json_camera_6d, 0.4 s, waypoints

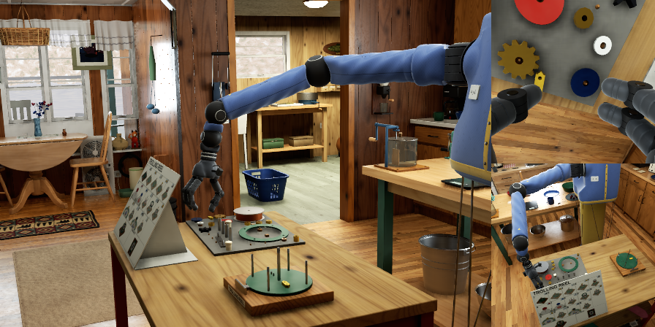R -164 164 2047, -13 99 0, -77 -10 -63, 63, tips 0 -46 172, 15 39 170, -15 39 170. Base. Camera 1396, -3 -99 -17
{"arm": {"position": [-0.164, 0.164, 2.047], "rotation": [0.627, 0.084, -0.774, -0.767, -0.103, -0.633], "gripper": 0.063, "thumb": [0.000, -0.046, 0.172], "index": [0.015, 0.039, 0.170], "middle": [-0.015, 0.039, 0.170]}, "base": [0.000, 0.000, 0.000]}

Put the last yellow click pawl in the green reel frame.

{"arm": {"position": [-0.142, 0.176, 2.075], "rotation": [0.615, 0.010, -0.788, -0.788, -0.031, -0.615], "gripper": 0.032, "thumb": [0.000, -0.032, 0.159], "index": [0.015, 0.021, 0.160], "middle": [-0.015, 0.021, 0.160]}, "base": [0.000, 0.000, 0.000]}
